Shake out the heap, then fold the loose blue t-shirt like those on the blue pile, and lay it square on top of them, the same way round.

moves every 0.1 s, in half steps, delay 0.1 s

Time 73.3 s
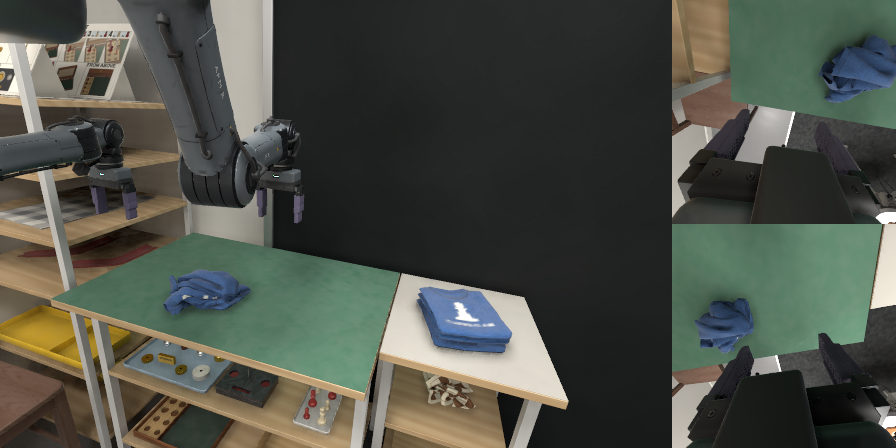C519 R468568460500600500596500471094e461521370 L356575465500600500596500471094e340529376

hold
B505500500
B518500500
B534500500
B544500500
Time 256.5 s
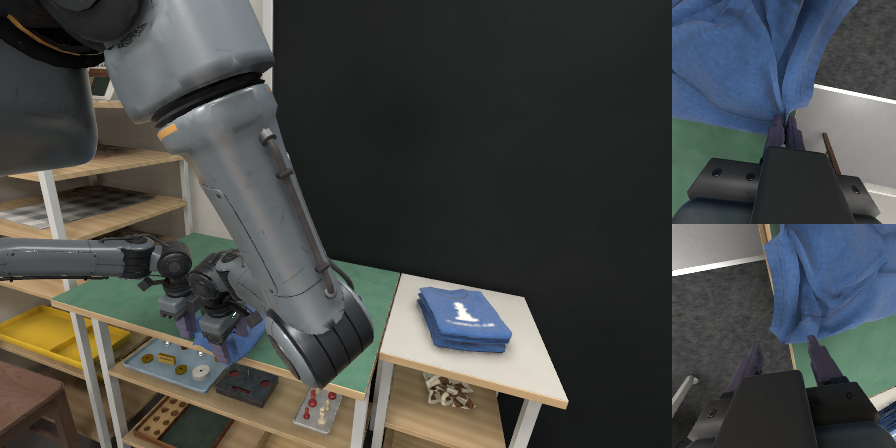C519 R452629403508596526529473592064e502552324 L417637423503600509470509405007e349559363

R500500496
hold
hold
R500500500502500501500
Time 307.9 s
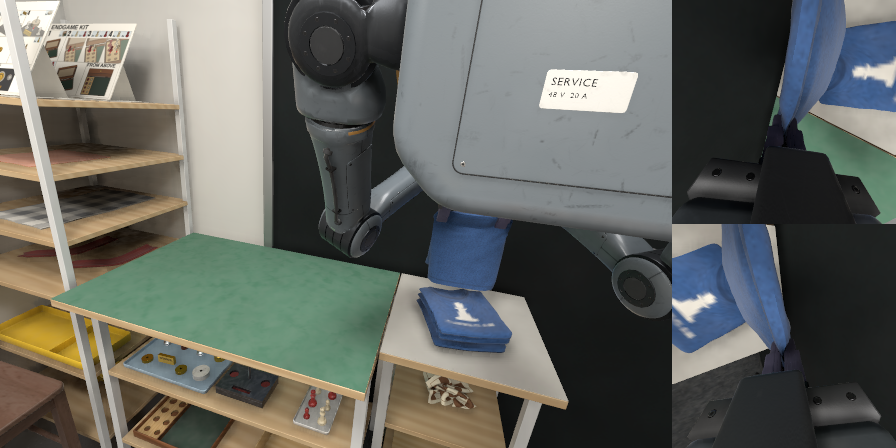C519 R621566470510586550517449584008e627549358 L582566477510586550483551416008e512547395

R492504536502488501500 L490504520503488499500
R491504533503488499500 L489506519500488500500
R493504534503490499500 L491504518500488500500
R494504535502488501500 L491504518502488501500
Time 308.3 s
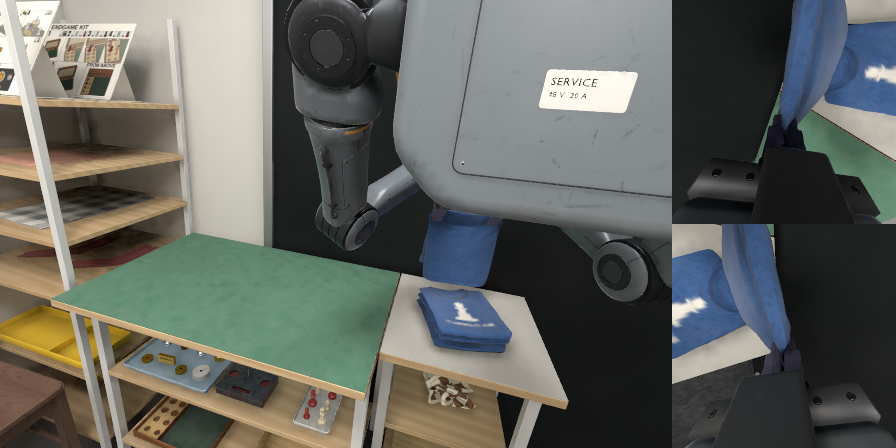C519 R619567478506585552509448585008e622546362 L580567481505586552491552415008e510545399

R493504532502488501500 L491504518503490499500
R492504525503492499500 L493504514501492498500
R496502518501494498500 L494502508500494500500
R498500508
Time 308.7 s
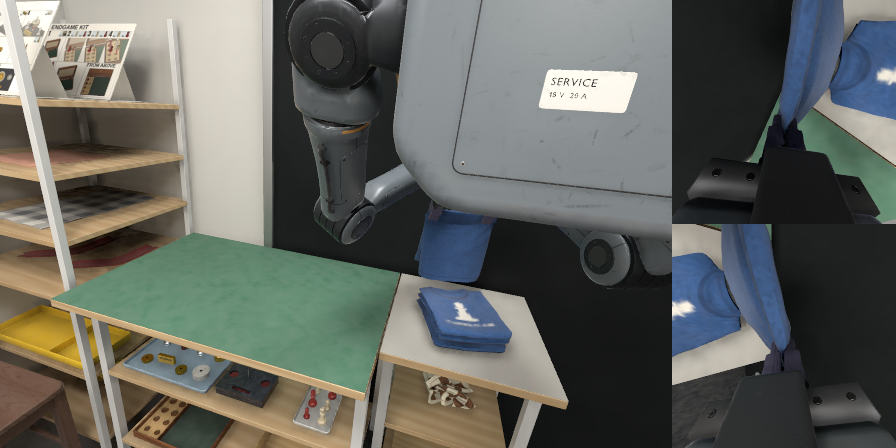C519 R617568484502585553503447585008e619543367 L578568485502585553497553415008e509543402

L499500502500498500500
hold
hold
hold
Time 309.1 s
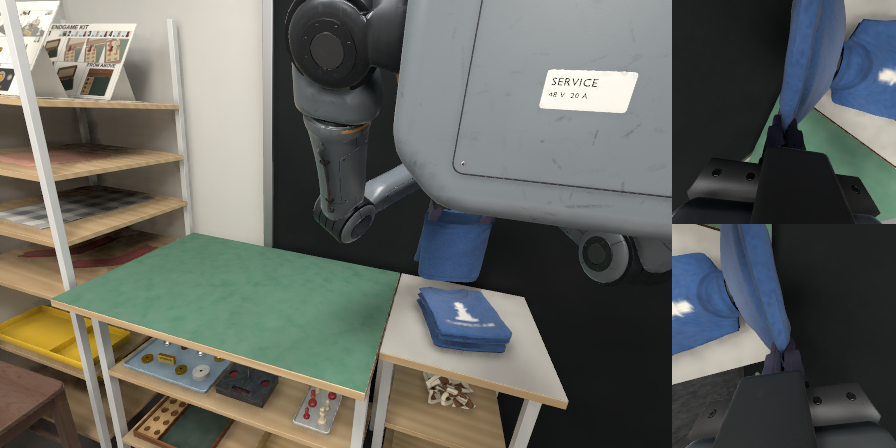C519 R617568485502585553502447585008e619542368 L578568485501585553498553415008e509543402

hold
hold
R501500498 L501500498
hold
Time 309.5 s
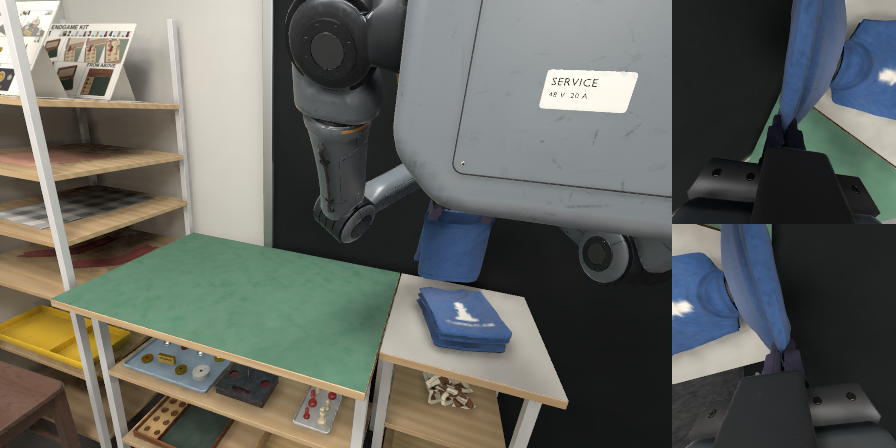C519 R617568485502585553502447585008e619542368 L578568485501585553498553415008e509543402

hold
hold
hold
hold
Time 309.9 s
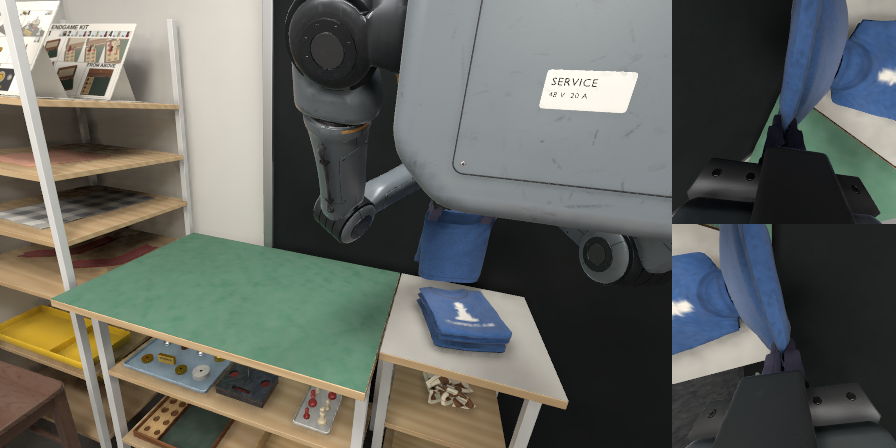C519 R617568485502585553502447585008e619542368 L578568485501585553498553415008e509543402

hold
hold
hold
hold
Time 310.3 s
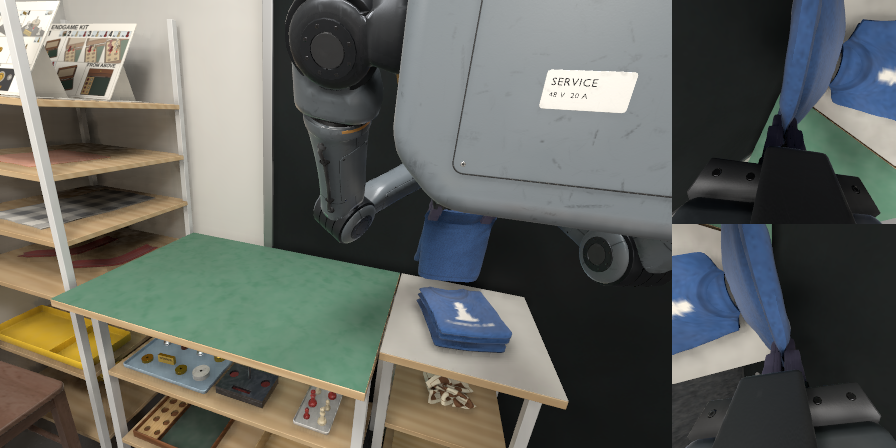C519 R617568485502585553502447585008e619542368 L578568485501585553498553415008e509543402

hold
hold
hold
R498510495502498501500 L498510495
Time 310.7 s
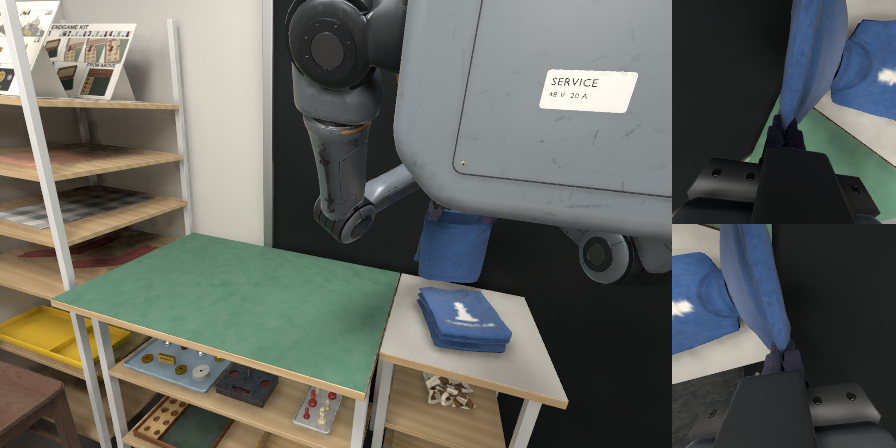C519 R617568485502585553502447585008e619542368 L578568485501585553498553415008e509543402

R497522488 L495522487503500499500
R496532476504500500500 L493532477507500499500
R498532468509500500500 L496534467509500500500
R499530460512500499500 L498530459509500500500
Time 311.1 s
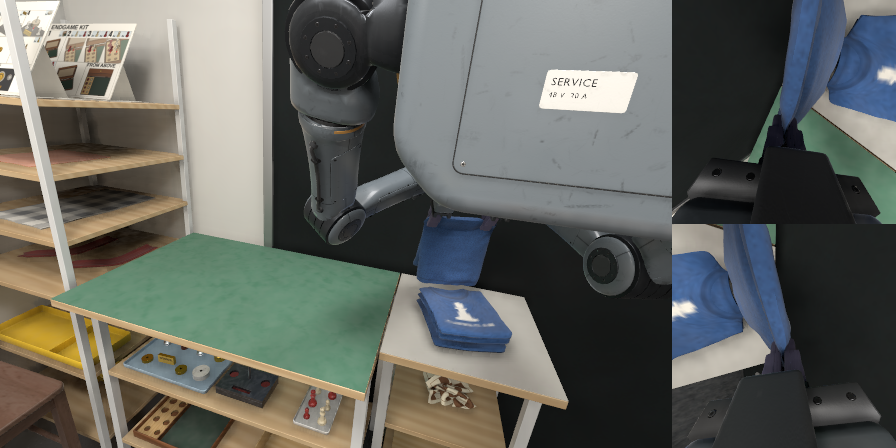C519 R617573481501583555502444583008e619545363 L577573481501583556498556417008e504544401

R502528454510500498500 L502526454509500500500
R501528456511500501500e493530437 L501528456511500501500
R502530459513498500500e489528435 L502528459512500499500
R499532460513498500500 L501530461513500500500
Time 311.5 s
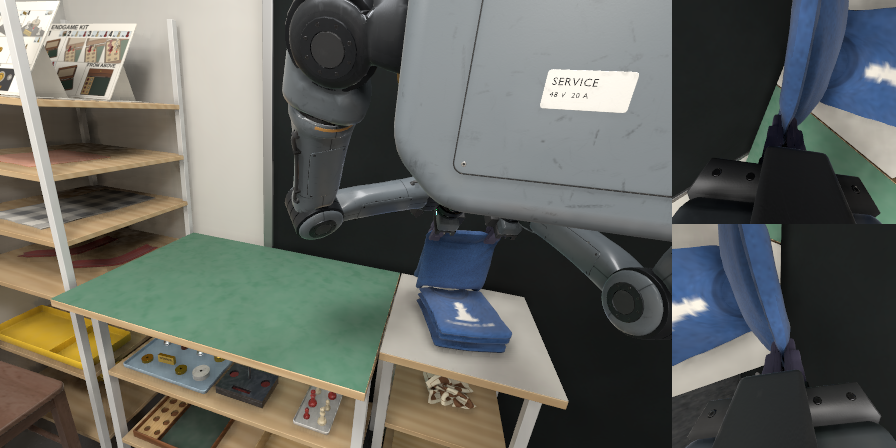C519 R617579471501578563502437578008e619553350 L577579471501578563498563422008e494543403

R501532461513500500500 L501534461513500500500
R502532463516500499500 L500534462514500498500
R501534465516500499500 L500534462514500498500
R502536463515500501500 L500536462513500500500
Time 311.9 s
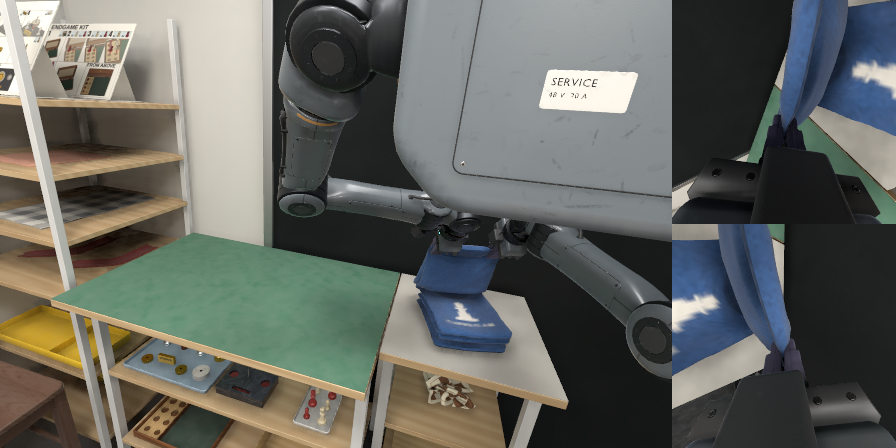C519 R617587462501571571501429570008e618558335 L577587463502570571499571430008e488535410

R502536463516500499500 L502536463515500501500
R502534463516500499500 L502536463515500501500
R501534465518500500500 L499536464515500501500
R501536465518500500500e495502446 L499536464515500501500
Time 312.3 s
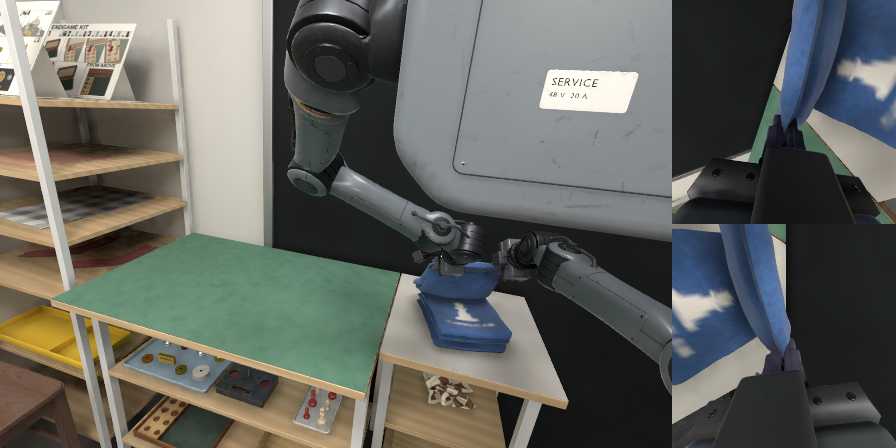C519 R617594454501561579501421561008e618560322 L578595455502561579499579439008e493525420

R501536465518500500500 L499536464516500499500
R501536465518500500500 L499538464518500500500
R501536465516500499500 L501536465517500502500
R500536467516500499500 L500536467515498501500
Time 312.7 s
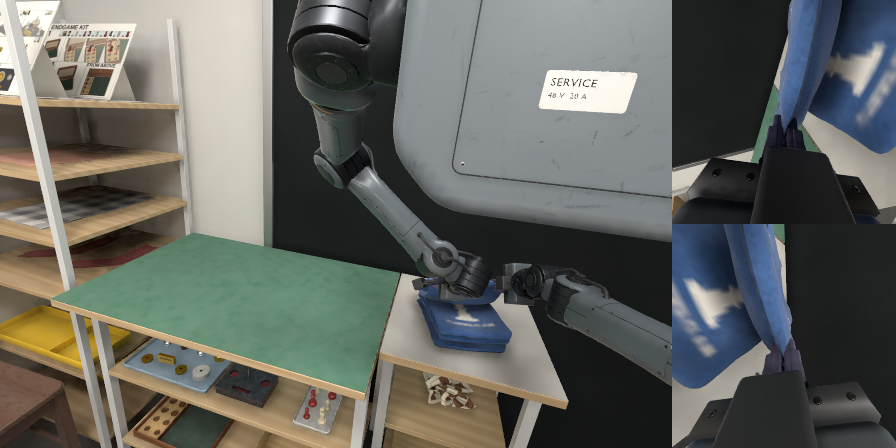C519 R617603446502550586501414550008e618560311 L578603447503550586499587450008e507521423

R499538469518500500500 L499538466516498499500
R500540467518500500500 L499538466518500500500
R502538468518500500500 L502538468517500502500
R502538468518500500500 L502538468517500502500
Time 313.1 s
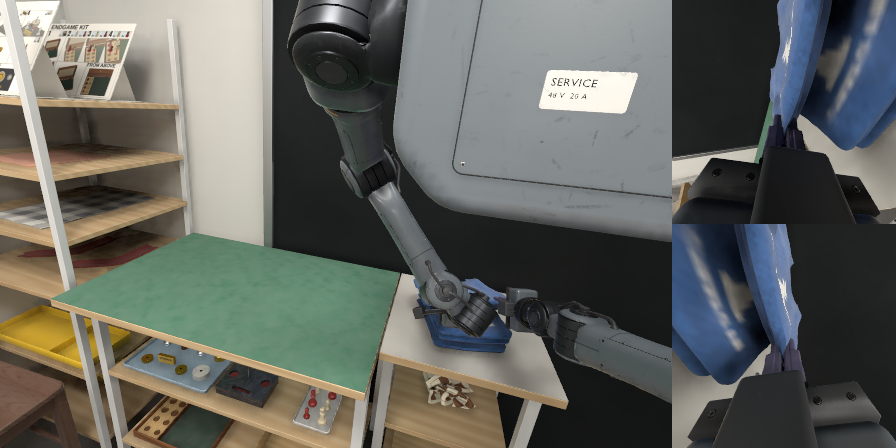C519 R617611439502539592501408539008e619559304 L578611440502538592499592462008e520524419

R501536470518500500500 L500536467518500500500
R499530475515500501500 L499528475513500500500
R500520482511500501500 L499520484509500500500
L499510493
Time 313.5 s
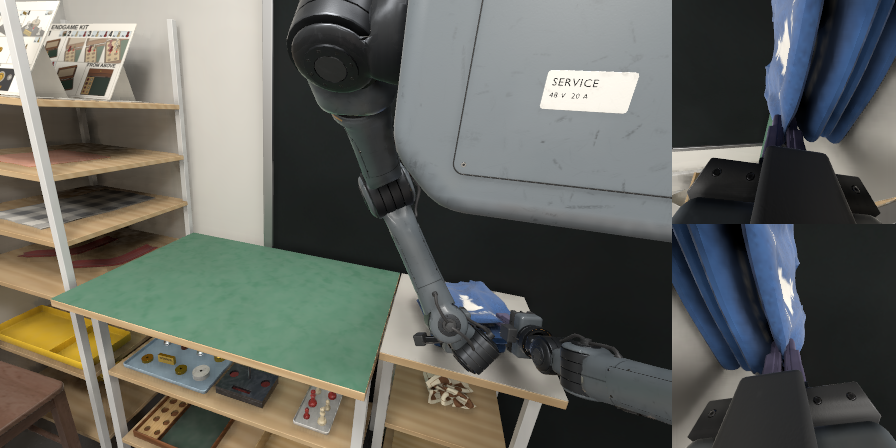C519 R617619433502527596501404527008e619559301 L578618433502528596499596472008e529532409

R501502498
hold
L500500500502500501500
hold
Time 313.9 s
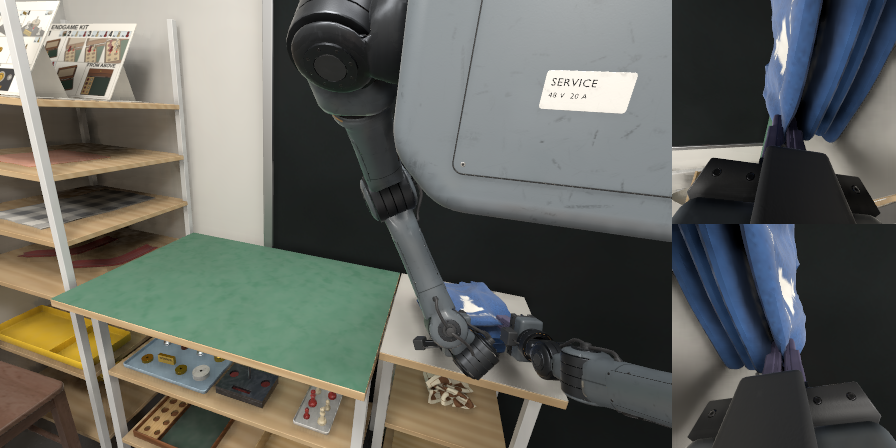C519 R617619433502526597501403526008e619559301 L578619433502526596499596474008e530533408

hold
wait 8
R500500500501500498514 L500500500501500498515
R500500500501502498518 L500498500501500498518
R500496500 L501496498
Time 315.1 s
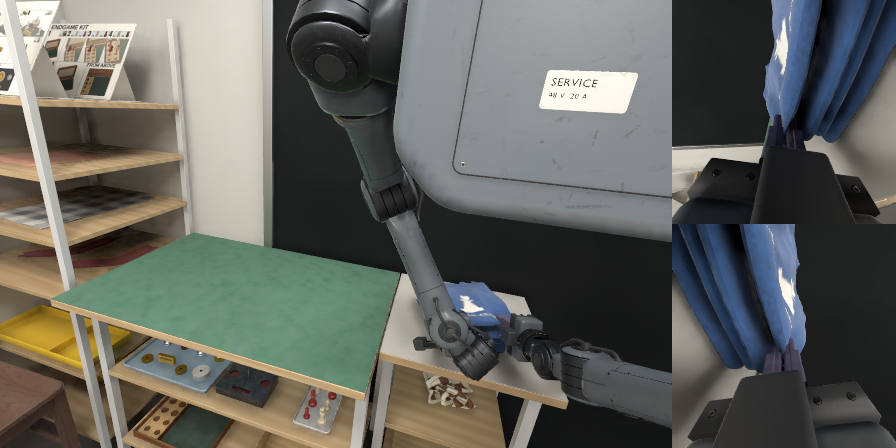C519 R617619432502526597500403526008e619559301 L578619433502526597499597474008e530533407

R500494500500500500526 L500494500500500500526
R500494500 L500496500
R499494497500500500506 L500496500500500500503
R498496499 L500494500
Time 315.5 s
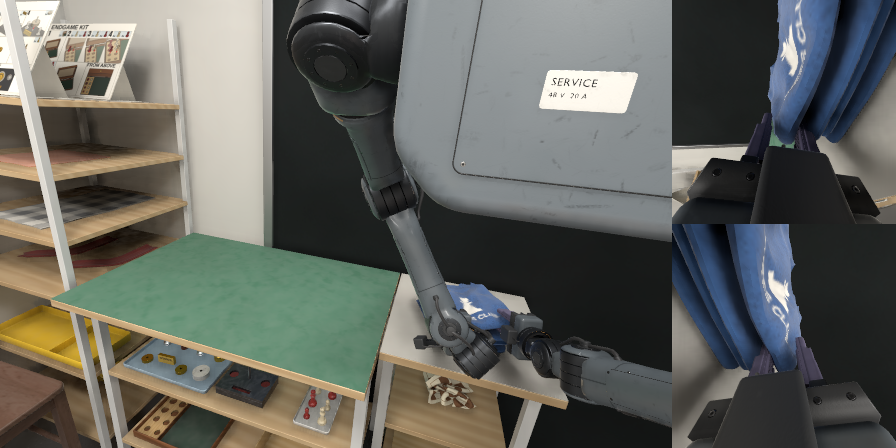C519 R618618433502526597500403526034e619559301 L578618433503526597500597474034e530532408

R500496500 L500496500
L500498500
R500498500
R500500496 L500500496
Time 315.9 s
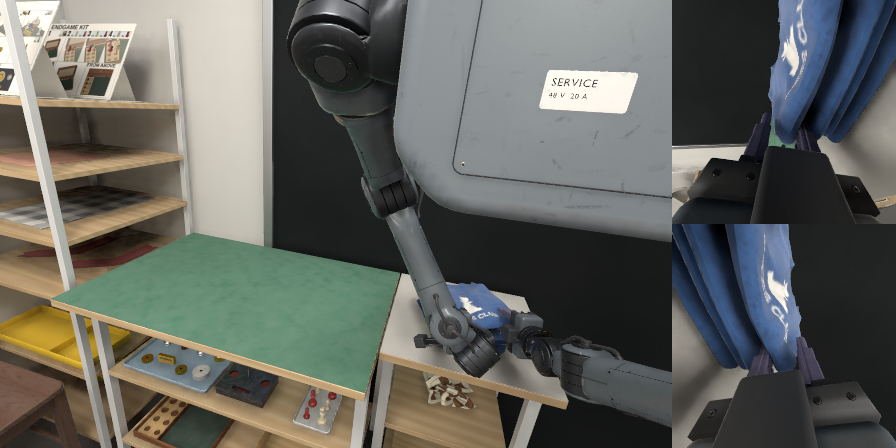C519 R617617432502526597500403526036e619559300 L578617433502525597500597475036e531532409

R500500491 L501500489
R499500484 L500500482
R499500479 L501500480
R500502478 L499500479
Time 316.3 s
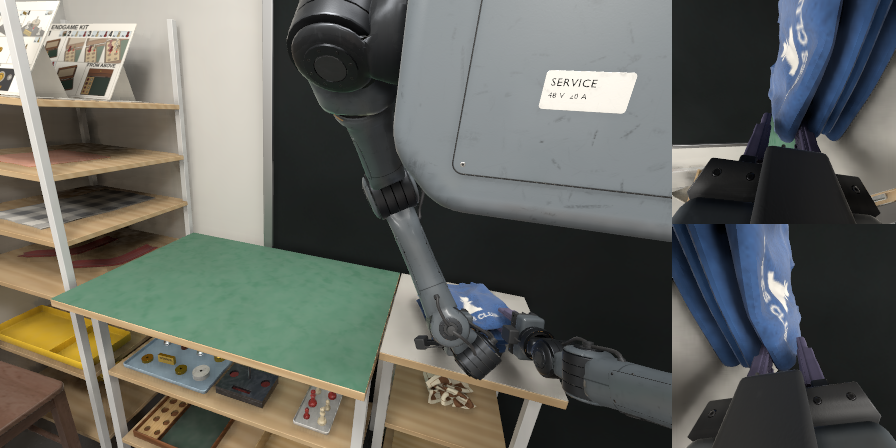C519 R617617431503526597500403526036e619558298 L578617431502525597500597475036e531532408

R500502478 L500500478
R500500478 L500500476
R500500476e494494480 L500500476e495504497
R501500474 L500500476
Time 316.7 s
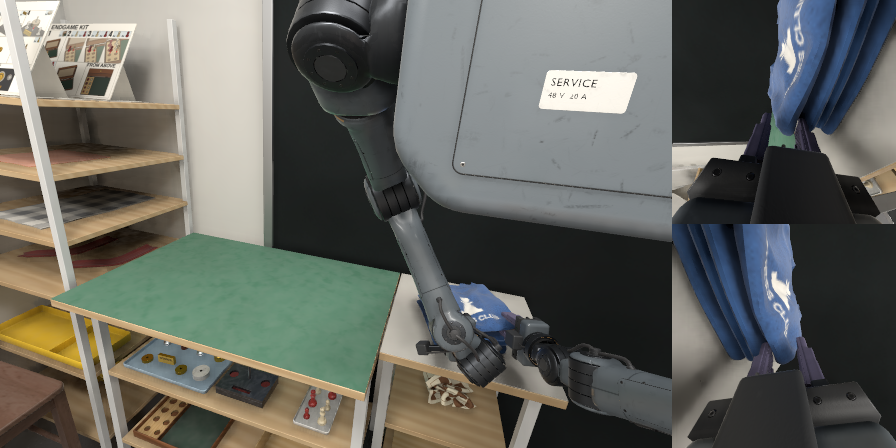C519 R617617426503526597500403526036e619557294 L578617426502525597500597475036e532533407

R499500475 L500500473
R500498473 L500500471
R500498473 L500500473
R500500478 L500500478
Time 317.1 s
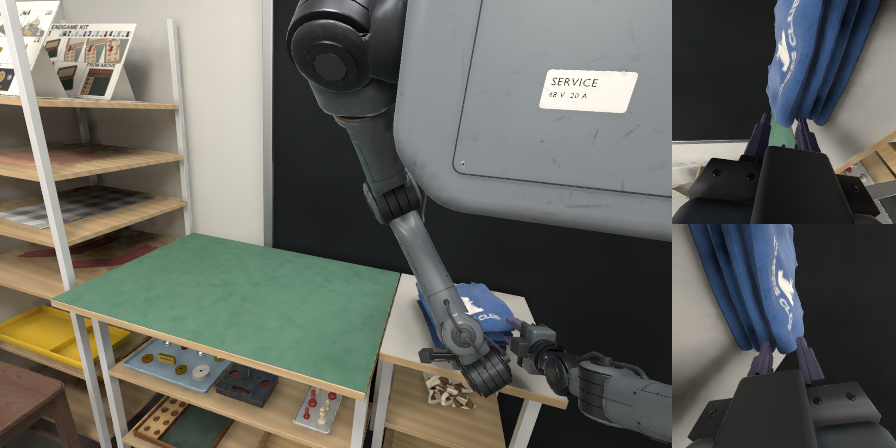C519 R617617420503526597500403526036e619556289 L578617420503525597500597475036e532534406

R500500482 L499500484
L500500491
R501500498
hold
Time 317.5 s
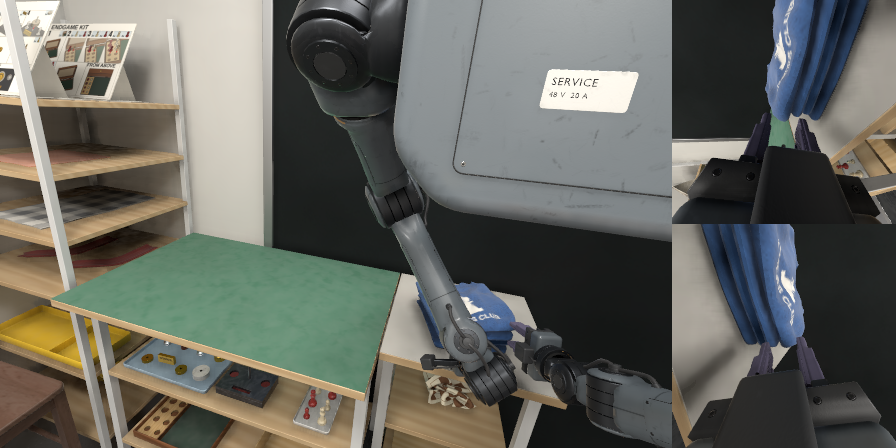C519 R617617416503526597500403526036e619555286 L578617416503525597500597475036e533535404

hold
hold
hold
R500492500494500499504 L500492500491500500504
R501484498485500499511 L498484499482500500511e467486531
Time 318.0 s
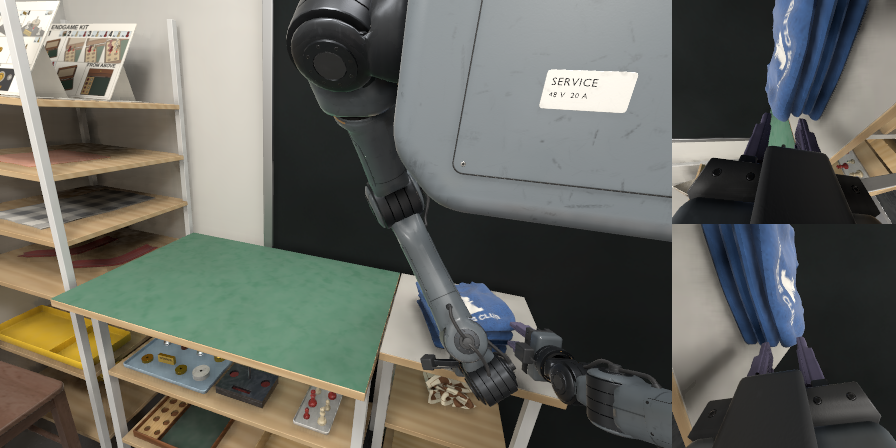C519 R617616416503527596500404527036e619555286 L578616416502526596500596474036e533535404

R503474499477500502500 L497474501475500501500
R503466499471500501517 L498466499471500501517
R503460499469500501500 L498460499469500501500
R503458499469500501507 L496458500469500501512
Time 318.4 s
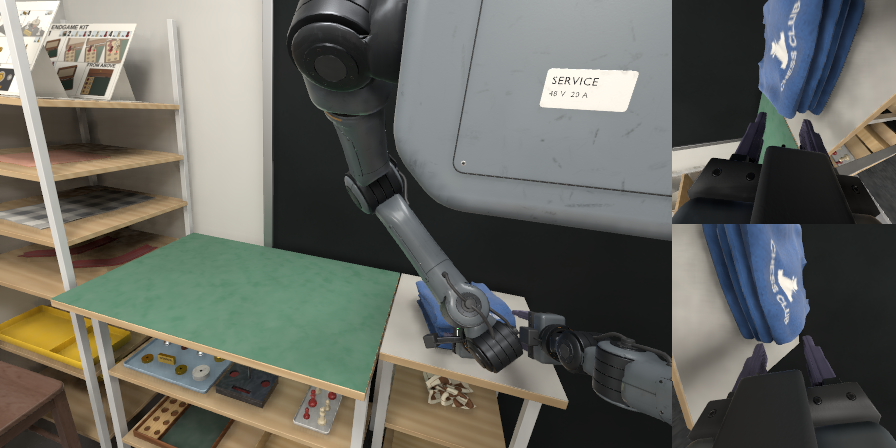C519 R618610416502545589501410545053e619553282 L577610416502546589499589454053e523531412

R504456500468500502500 L494458499468500502500
R504454500468500502510e495508515 L496456500469500501509
R507452508467500500500e492514531 L495452506469500501500
R508452515467500500510 L490450515469500501510
